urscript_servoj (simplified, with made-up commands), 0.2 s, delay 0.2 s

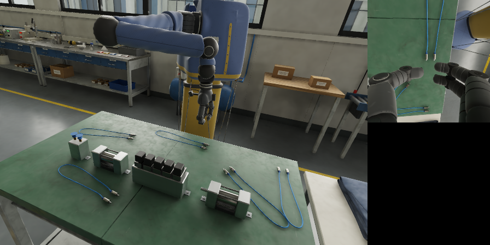R joints 84 46 -94 128 -81 -6 25, 564 -169 1021, -3 9 -100, -83 55 7, 21, tips 0 -22 158, 15 21 160, -15 21 160. Torso joints 852. Base. Camera 1445 -450 1473, -87 17 -46, 15 99 8
servoj([1.4684, 0.8081, -1.6355, 2.2361, -1.4184, -0.1058, 0.4281])
rq_move(221)
set_thumb([0.000, -0.022, 0.158])
set_index([0.015, 0.021, 0.160])
set_middle([-0.015, 0.021, 0.160])
set_torso([0.852])
set_base([0.000, 0.000, 0.0000])

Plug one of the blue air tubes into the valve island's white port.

servoj([1.5084, 0.7529, -1.7002, 2.2365, -1.4356, -0.1335, 0.4709])
rq_move(220)
